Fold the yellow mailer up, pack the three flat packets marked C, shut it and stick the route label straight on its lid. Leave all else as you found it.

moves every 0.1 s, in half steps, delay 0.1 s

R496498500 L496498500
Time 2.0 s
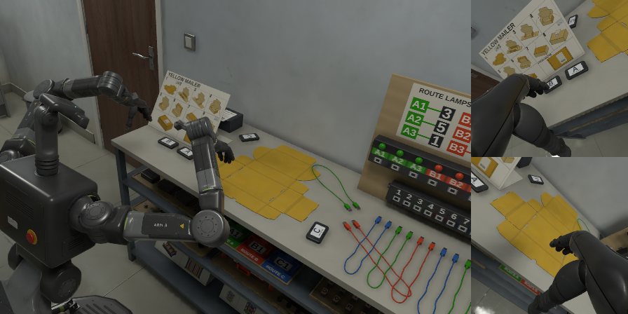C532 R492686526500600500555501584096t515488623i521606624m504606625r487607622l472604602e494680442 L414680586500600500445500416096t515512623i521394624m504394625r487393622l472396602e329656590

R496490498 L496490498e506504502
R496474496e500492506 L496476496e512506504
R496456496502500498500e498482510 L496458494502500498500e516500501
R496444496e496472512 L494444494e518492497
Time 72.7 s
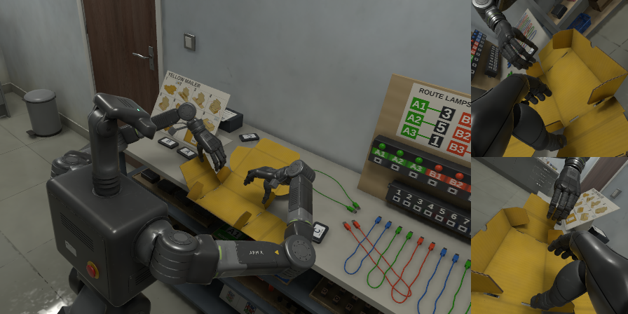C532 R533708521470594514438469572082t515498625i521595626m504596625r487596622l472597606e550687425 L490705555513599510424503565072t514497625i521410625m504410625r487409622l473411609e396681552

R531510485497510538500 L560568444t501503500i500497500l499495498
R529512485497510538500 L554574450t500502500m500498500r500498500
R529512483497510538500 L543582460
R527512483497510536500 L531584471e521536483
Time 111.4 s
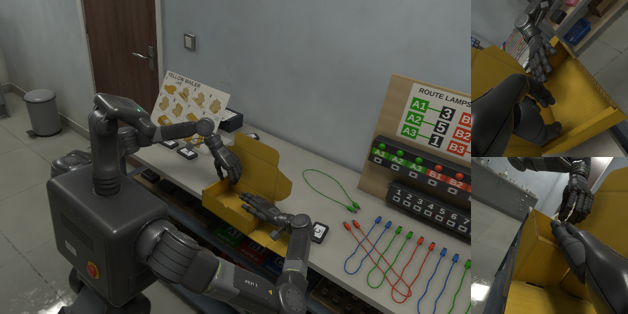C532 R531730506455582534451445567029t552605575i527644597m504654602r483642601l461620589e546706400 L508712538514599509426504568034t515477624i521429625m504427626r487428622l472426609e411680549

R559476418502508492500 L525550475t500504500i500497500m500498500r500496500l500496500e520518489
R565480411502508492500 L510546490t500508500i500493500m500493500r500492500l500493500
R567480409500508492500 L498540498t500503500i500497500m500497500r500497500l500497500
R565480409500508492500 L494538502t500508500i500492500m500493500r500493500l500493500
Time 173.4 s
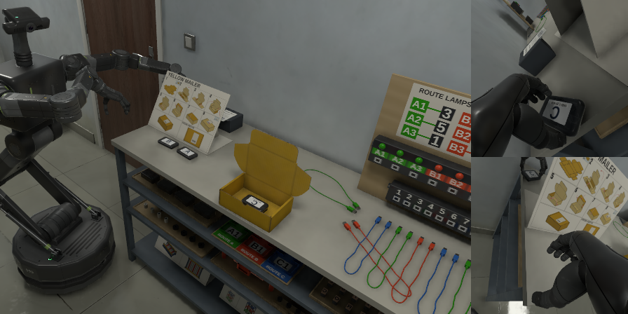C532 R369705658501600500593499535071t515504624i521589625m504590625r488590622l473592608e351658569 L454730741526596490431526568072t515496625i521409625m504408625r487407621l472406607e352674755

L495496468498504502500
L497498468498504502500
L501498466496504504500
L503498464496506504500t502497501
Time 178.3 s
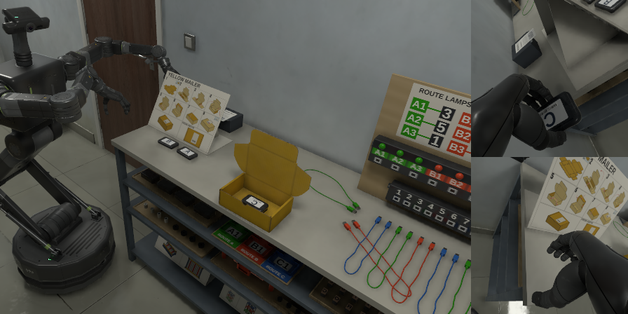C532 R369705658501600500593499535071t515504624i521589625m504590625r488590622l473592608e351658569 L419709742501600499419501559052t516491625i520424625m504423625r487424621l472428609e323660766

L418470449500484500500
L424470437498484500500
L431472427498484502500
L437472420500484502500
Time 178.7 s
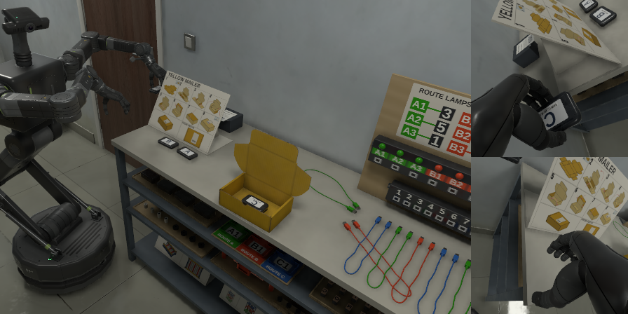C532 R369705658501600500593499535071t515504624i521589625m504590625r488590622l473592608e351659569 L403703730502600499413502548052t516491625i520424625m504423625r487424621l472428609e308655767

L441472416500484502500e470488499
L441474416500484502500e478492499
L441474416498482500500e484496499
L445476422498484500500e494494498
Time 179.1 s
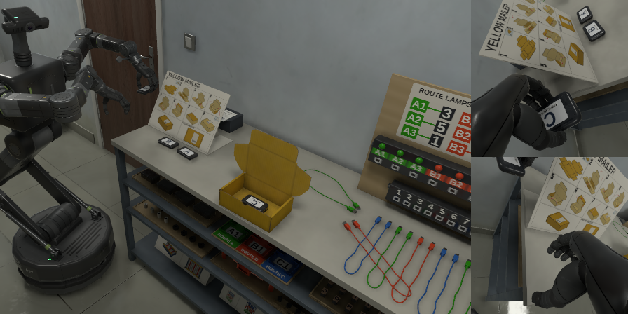C532 R369705658501600500593499535071t515504624i521589625m504590625r488590622l473592608e351658569 L392699716501600500408501540052t516491625i520424625m504423625r487424621l472428609e304653767

L464482447498490500500
L485492479500496502500
hold
Lt499473495r501503500
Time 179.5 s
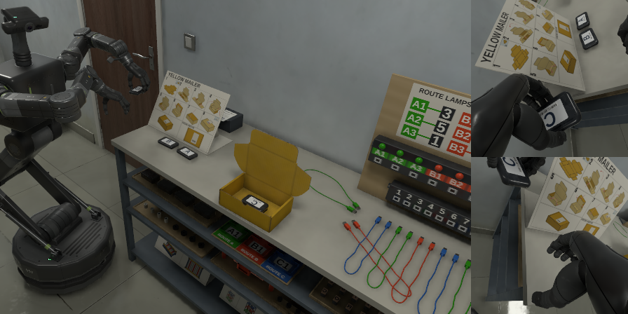C532 R369705658501600500593499535071t515504624i521589625m504590625r488590622l473592608e351658569 L386696707501600500406501533052t516491625i520424625m504423625r487424621l472428609e303652767

hold
L500498496
hold
B501498501
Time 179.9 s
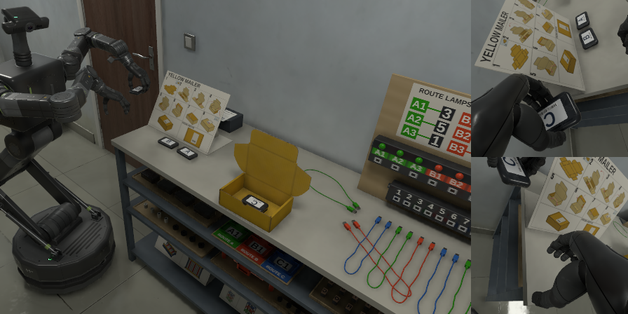C532 R369705658501600500593499535071t515504624i521589625m504590625r488590622l473592608e351658569 L386696707501600500406501534052t516491624i520424625m504423625r487424622l472428609e304652767

B502494504
B504490507
B506485510
B508481512
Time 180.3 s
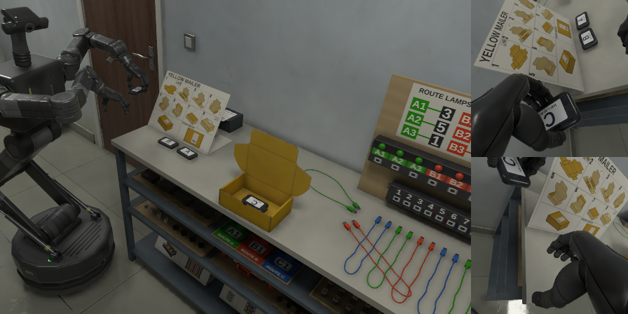C532 R369705656501600500593499537071t515504624i521589625m504590625r488590622l473592608e352658566 L385696705501600499405501532052t516491624i520424625m504423625r487424622l472428609e302652763

B509477515
B511473518
B513469521
B514465524
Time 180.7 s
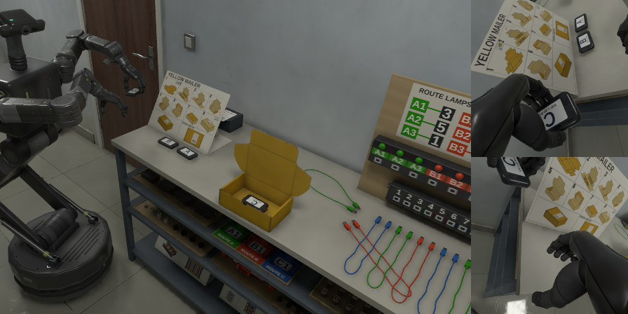C532 R368705648501600500591499542071t515504624i521589625m504590625r488590622l473592608e357658558 L382696698501600499404501527052t516491624i520424625m504423625r487424622l472428609e296652752

B515462526
B518459528
B520455530
B521451533
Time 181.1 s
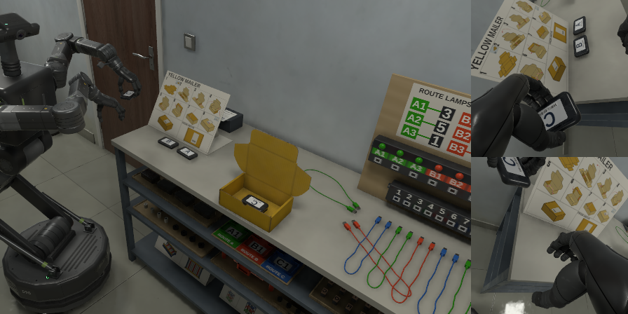C532 R368705638501600500588499548071t515504624i521589625m504590625r488590622l473592608e362658549 L378696689501600500402501520052t516491624i520424625m504423625r487424622l472428609e289652739

B522448535
B523446537
B524443539
B525442540
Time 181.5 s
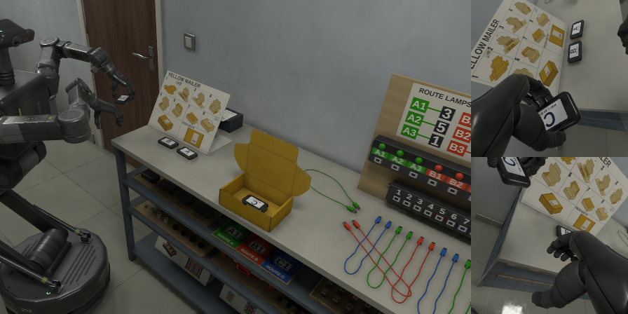C532 R369705623501600500582499557071t515504624i521589625m504590625r488590622l473592608e372658534 L374696675501600500400501510052t516491624i520424625m504423625r487424622l472428609e281652716

B527438542
B528437543
B529434544
Lt501473496m501508498 B529433545
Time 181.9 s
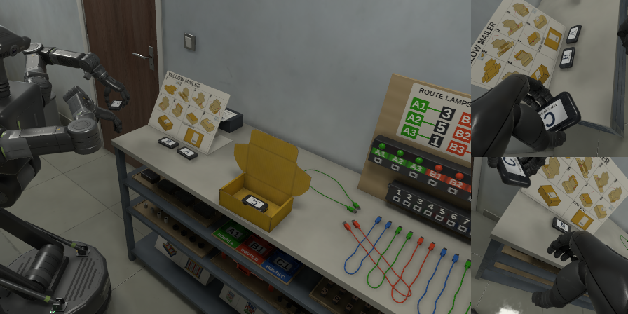C532 R373705606501600500574499567071t515504624i521589625m504590625r488590622l473592608e386658518 L371696657501600500400501497052t516491624i520424625m504423625r487424622l472428609e273652687

B530431546
B530431547
B531429549
B531430548
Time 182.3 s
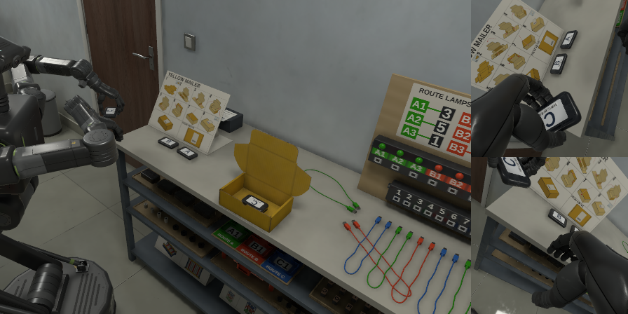C532 R379705587501600501564499576071t515504624i521589625m504590625r488590622l473592608e404658502 L370696638501600500401501484052t516491624i521424625m504423625r488424622l472428609e270652654

B532429548
B532429548
B531429548
B531429549
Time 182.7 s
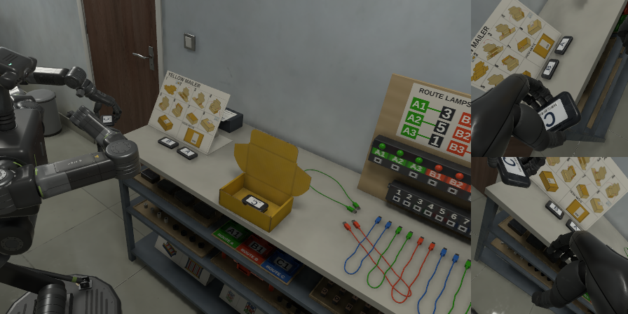C532 R390705566501600501551499586071t515504624i521589625m504590625r488590622l473592608e431658485 L373696615501600500405501468052t516491624i521424625m504423625r488424622l472428609e271652611

B531431548
B530432547
B529433545
B529434544
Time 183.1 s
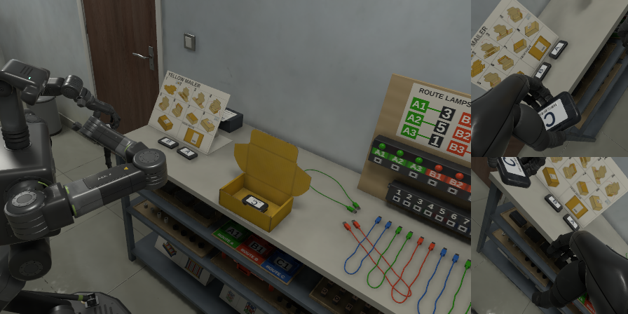C532 R400705552501600501540499591071t515504624i521589625m504590625r488590622l473592608e448658478 L377696598501600500410501457052t516491624i521424625m504423625r488424622l472428609e276652586

B529435544
B527437543
B526439541
B526441540
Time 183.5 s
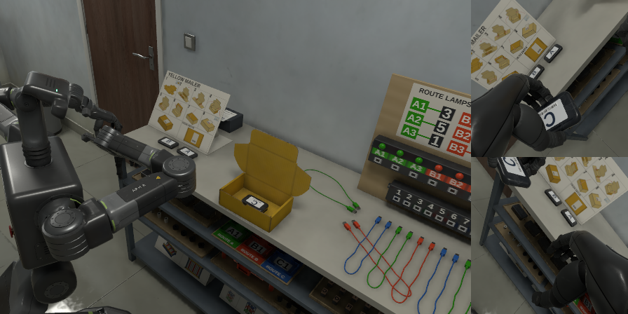C532 R413705538501600501528499596071t515504624i521589625m504590625r488590622l473592608e470658471 L384696581501600501416501445052t516491624i521424625m504423625r488424622l472428609e285652555

B524445537
B523446537
B521450534
B520452532
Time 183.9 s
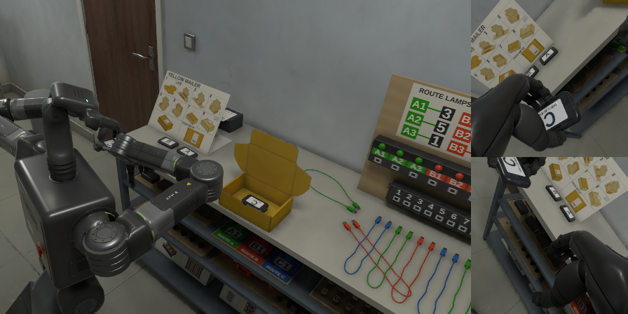C532 R425705528500600501518499598071t515504624i521589625m504590625r488590622l473592608e490658467 L392696567501600501423501436052t516491624i521424625m504423625r488424622l472428609e296652530

B519456530
B517460527
B515463525
B514466523
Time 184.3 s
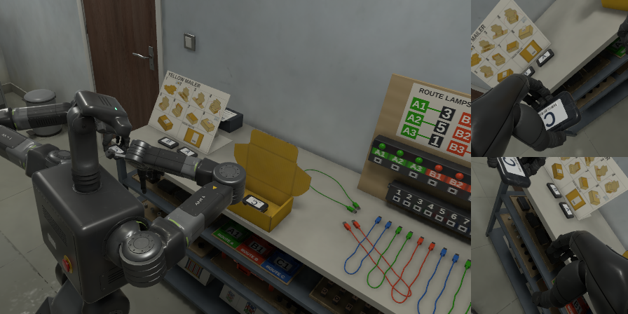C532 R435705521500600501509499600071t515504624i521589625m504590625r488590622l473592608e505658466 L399696557501600501428501430052t516491624i521424625m504423625r488424622l472428609e307652512

B512471520
B510475517
B509478515
B507482512
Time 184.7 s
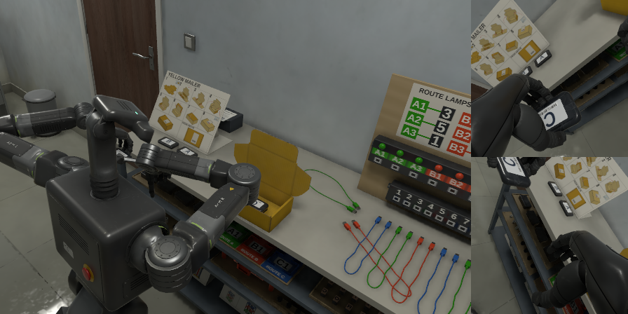C532 R442705517500600501503499600071t515504624i521589625m504590625r488590622l473592608e516658466 L403696551501600501433501426052t516491624i521424625m504423625r488424622l472428609e316652499

B505487508
B504491506
hold
hold
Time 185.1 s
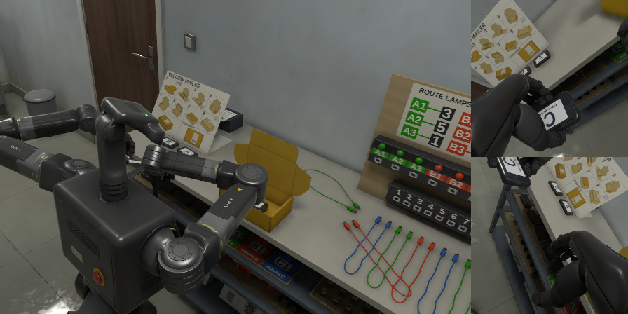C532 R445705515500600501501499600071t515504624i521589625m504590625r488590622l473592608e521658466 L406696548501600501434501424052t516491624i521424625m504423625r488424622l472428609e320652494

hold
hold
hold
hold
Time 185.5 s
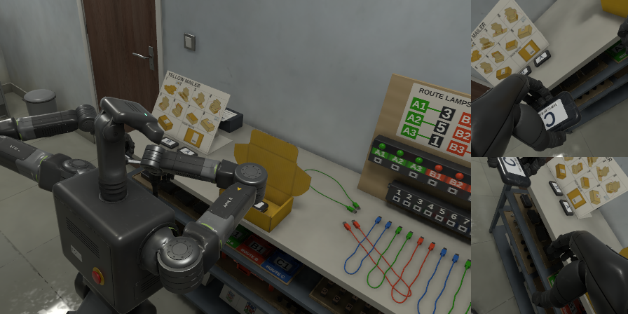C532 R445705515500600501501499600071t515504624i521589625m504590625r488590622l473592608e521658466 L405696549501600501434501424052t516491624i521424625m504423625r488424622l472428609e320652494

hold
hold
R508498498
R546496486502504500500
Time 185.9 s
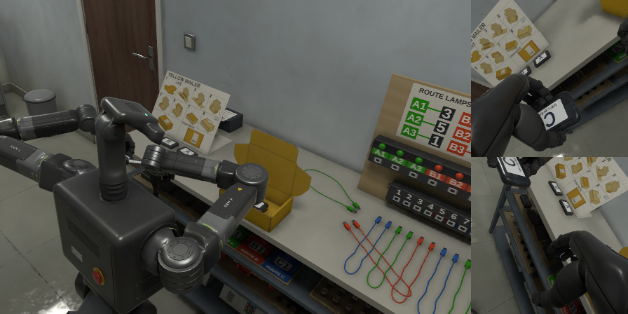C532 R445705515500600501501499600071t515504624i521589625m504590625r488590622l473592608e522658466 L406696549501600501434501425052t516491624i521424625m504423625r488424622l472428609e320652494

R589494475504506500500
R613494468504508500500
R617494468504508500500e587498425 L512498498t502473496i500514497r499504499
R613494468502508500500 L544500500
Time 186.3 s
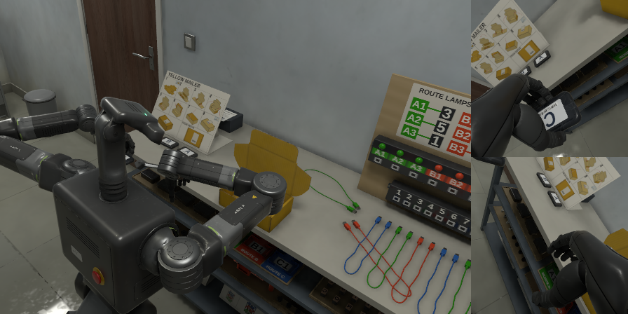C532 R465704509500600504506496600071t515504624i521589625m504590625r488590622l473592608e538659453 L406696548501600501434501425052t517491624i521424625m504423625r487424622l472428609e320652494

R613494470502508500500i500501500r500501500l500501500 L580504505500498500500
R613494470502510500500 L604508506
R613494470504510500500 L608508506500498500500
R613494468504508500500e554502396 L606506504t499473496
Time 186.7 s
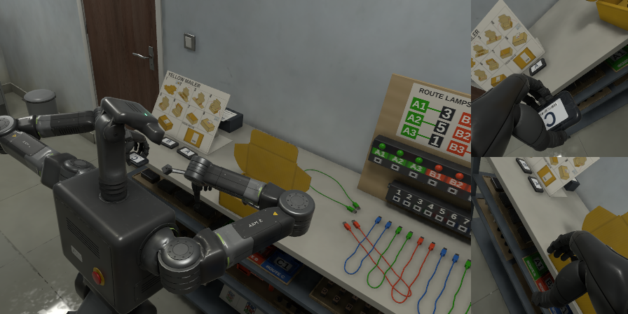C532 R485703504501600506512494599071t515504624i521590625m504590625r488591622l472593608e550660439 L422697549501600500435501424052t518491624i521424625m504423625r486425621l472428609e327656510

R613494466504508498500t500499500m500501500 L606504502502496500500
R613494466502508498500 L606506502
R613492468502508500500 L606504504e617550584
R615494468504508500500 L606506504500498500500e617538568
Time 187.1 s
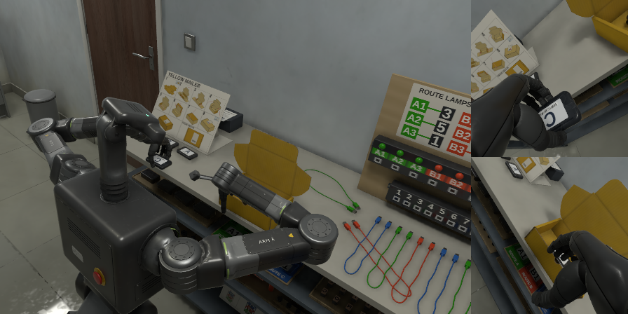C532 R511702497502600508518491598072t515503624i521590625m504591625r488591622l472593608e561662411 L446699551501600501437501423052t517491624i521424625m504423625r486424621l472428609e353670537

R613492470504508500500r500501500 L606506502
R613494470504508498500 L606506500502498500500
R611494474504506498500 L602508502502498500500
R613492476506506498500 L602506504502498500500
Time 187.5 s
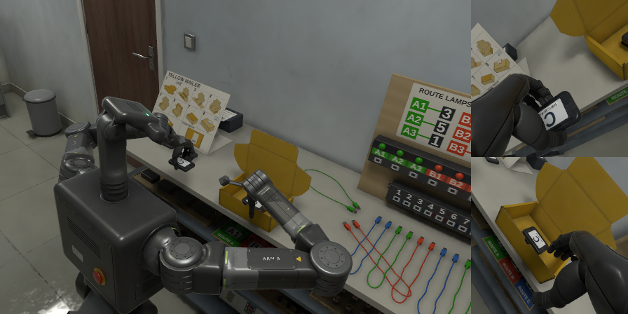C532 R534701492503599511523488597073t515503624i521590625m504591625r488592622l472593608e563663392 L468701552501600501438501422052t517491624i521424625m504423625r486424621l472428609e378676547

R613492476506506500500t500499500i500501500m500501500l500501500 L604506504500498500500
R613492476504506500500e494498438 L604506502500498500500t498473496r501503500
R613492476504506498500e492496452 L596504502e596500502
R611490478506506498500 L560502500502498498500
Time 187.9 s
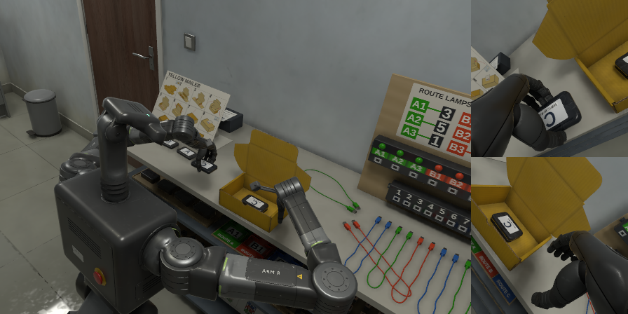C532 R558700487504599514527485595074t515502624i521591625m504592625r488592622l473592608e562663380 L489703553500600500439500421052t516491624i521424625m504423625r487424622l472428609e400679549

R603490478506506498500
R564494486
L494498500
hold
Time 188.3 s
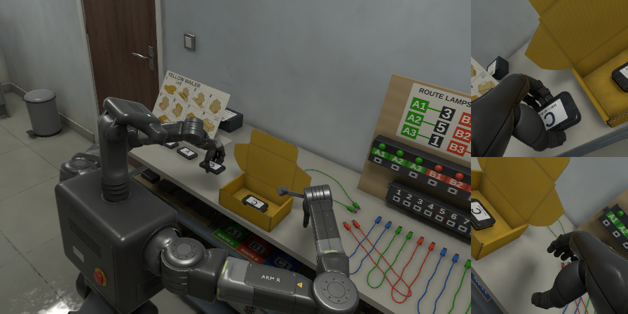C532 R573699484505599517529483594074t515502624i521591625m504592625r488592622l473592608e561664375 L492703553501600501439501420052t516491624i521424625m504423625r487424622l472428609e402678549

R496498500
R498498500500502500500
hold
hold
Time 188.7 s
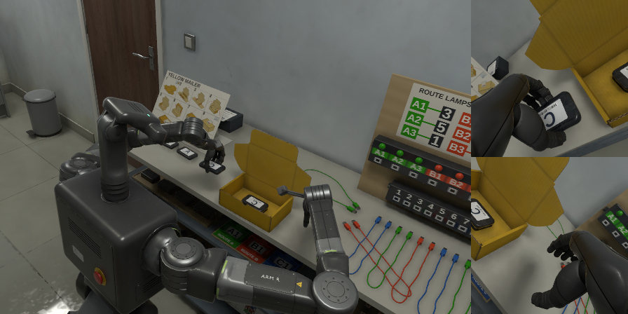C532 R573699485505599517530483594074t515502624i521591625m504592625r488592622l473592608e561664375 L492703553501600501439501420052t516491624i521424625m504423625r487424622l472428609e402678549

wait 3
R494496500 L496498500
R492496500 L494498502
R492496500
hold
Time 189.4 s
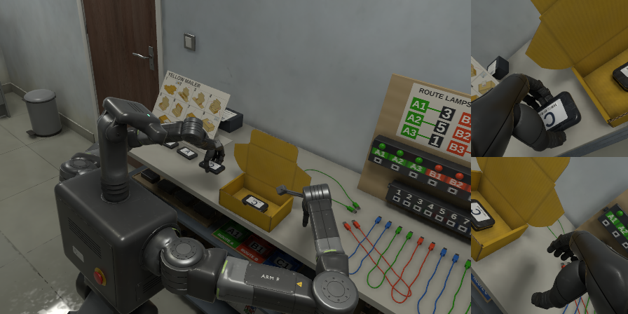C532 R572699485505599517530483594074t515502624i521591625m504592625r488592622l473592608e561664376 L492703553501600501439501420052t516491624i521424625m504423625r487424622l472428609e402678549

hold
L537512485
L575524467500502500500
L596528454t501473496
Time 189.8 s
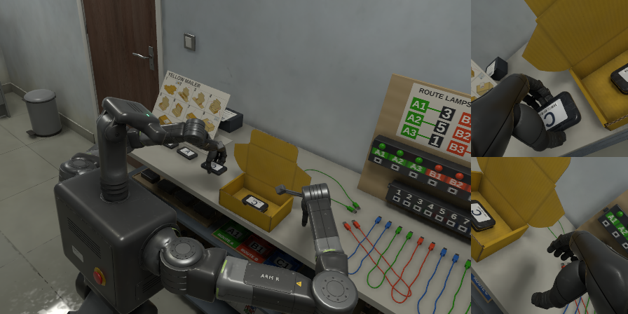C532 R572698485505599516530483594074t515502624i521591625m504592625r488592622l473592608e561664376 L499705550501600501439501421052t516491624i521424625m504423625r487424622l472428609e409680548

L598522454
L596514450e599500470
L592508446e595492466
L586510447
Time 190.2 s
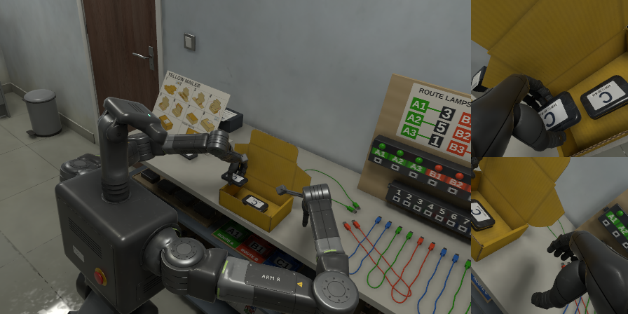C532 R572699485505599516530483594074t515502624i521591625m504592625r488592622l473592608e561664376 L519709540500600501439501421052t516491624i521424625m504423625r487424622l472428609e429680542

L580520449
L566544457
L547562470
L523566483
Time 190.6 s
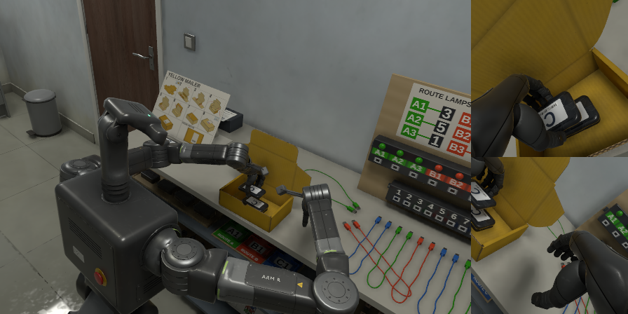C532 R572699485505599517530483594074t515502624i521591625m504592625r488592622l473592608e561664376 L534718532500600501439501421052t517491624i521424625m504423625r487424622l472428609e442683533

L506550494
L500526498
L498508498
hold
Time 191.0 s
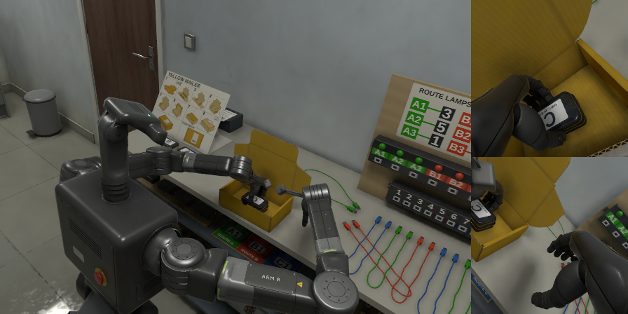C532 R572698485505599517530483594074t515502624i521591625m504592625r488592622l473592608e561664376 L535725531501600501439501421052t517491624i521424625m504423625r487424622l472428609e443687532

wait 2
Lt500486499i500507499m500504499r500502500
Lt499500500i500500501m500501500r500500501
Lt500501500i500499500m500499500r500499500l500499500
Lt500501500i500499500m500498500r500498500l500498500
